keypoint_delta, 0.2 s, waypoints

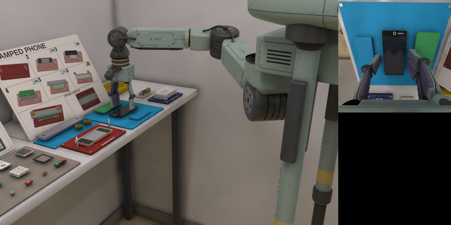R -177 470 1276, 0 100 0, -88 0 48, 61. Base. Camera 1332, -1 37 93, 100 2 0

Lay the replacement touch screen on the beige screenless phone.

R500510500500500500500500500
